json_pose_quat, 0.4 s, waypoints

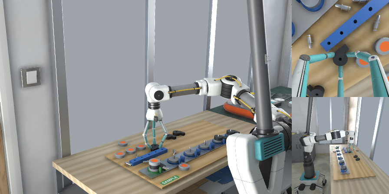R 670 -19 26, -5 0 -100, 89 45 -5, 37, tips 0 -25 199, 21 13 199, -21 13 199. Base. Camera -555 967 742, 77 -58 -28, -60 -80 1
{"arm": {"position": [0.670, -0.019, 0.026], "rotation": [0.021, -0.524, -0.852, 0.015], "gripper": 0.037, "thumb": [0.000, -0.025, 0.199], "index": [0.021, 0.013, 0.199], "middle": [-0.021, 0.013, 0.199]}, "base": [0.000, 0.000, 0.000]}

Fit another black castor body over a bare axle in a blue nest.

{"arm": {"position": [0.669, -0.019, 0.057], "rotation": [0.022, -0.516, -0.856, 0.015], "gripper": 0.022, "thumb": [0.000, -0.013, 0.196], "index": [0.005, 0.003, 0.194], "middle": [-0.005, 0.003, 0.195]}}
